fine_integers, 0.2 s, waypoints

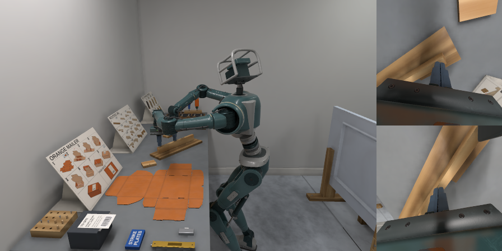R 470 38 82, 1 -1 -100, 92 39 1, 0. L 521 165 82, 2 -1 -100, 92 39 1, 0. Base. Camera -249 1439 656, 38 -88 -29, -92 -39 -3
46979,3771,8161,17244,26109,12,0,52096,16457,8185,17250,25999,-10,0,0,0,0

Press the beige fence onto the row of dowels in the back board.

45156,-993,8161,17255,26111,22,500,50180,11728,8185,17270,25996,4,500,-3,-7,-3
